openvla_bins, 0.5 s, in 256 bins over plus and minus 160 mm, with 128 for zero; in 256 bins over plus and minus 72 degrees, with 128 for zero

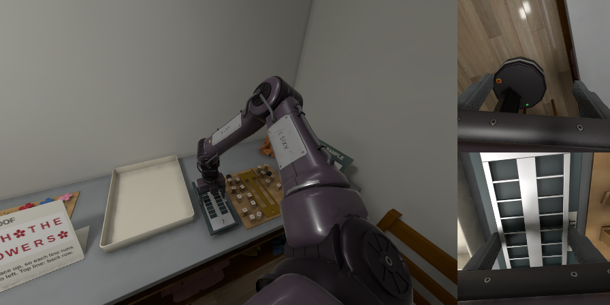R -73 205 768, 0 82 58, 92 -23 33, 90. L -469 324 187, 0 82 57, -1 -57 82, 110. Base. Camera 667, 0 -82 -58

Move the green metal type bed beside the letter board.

128 146 141 128 128 128 184 128 128 128 128 128 128 255 128 128 128
